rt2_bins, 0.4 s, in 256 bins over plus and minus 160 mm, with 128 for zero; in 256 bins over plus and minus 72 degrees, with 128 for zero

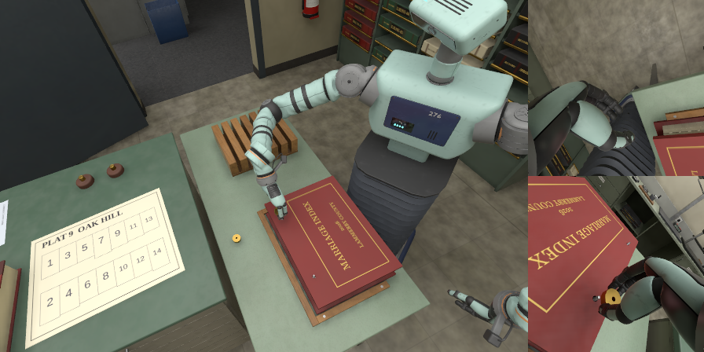R 489 -246 941, 0 -1 -100, 52 85 -1, 21, tips 13 23 104, 18 56 105, 3 57 105. L 486 262 1008, -20 -76 -61, 18 -65 74, 30, tips 12 -18 104, 17 -60 105, 3 -60 105. Base. Camera 860 62 1736, -45 -43 -78, -60 80 -9

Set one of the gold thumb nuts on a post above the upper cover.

0 129 134 128 128 128 131 237 128 126 129 128 130 128 128 128 128 128 128 128 128 128 128 162 128 128 128 128 128 128 128 128 128 128 128 128
